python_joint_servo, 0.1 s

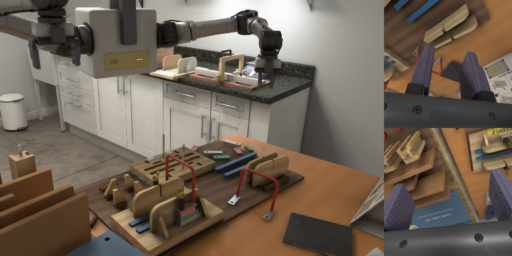R joints 134 64 -119 103 -70 97 -145, 465 -398 518, 0 0 -100, 0 100 0, 94. L joints 111 60 -115 97 100 -79 -7, 535 378 372, 4 -4 -100, 66 75 0, 34. Torso joints 572. Base. Camera 1436 -668 698, -74 56 -36, 60 80 3
right.servo_j([2.337, 1.120, -2.073, 1.793, -1.222, 1.701, -2.528])
right.gripper.move(0.094)
left.servo_j([1.942, 1.039, -2.014, 1.697, 1.748, -1.376, -0.117])
left.gripper.move(0.034)
torso.move(0.572)
base.move(0.000, 0.000, 0.000)

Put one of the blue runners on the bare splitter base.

left.servo_j([1.861, 1.030, -2.007, 1.789, 1.692, -1.281, -0.210])
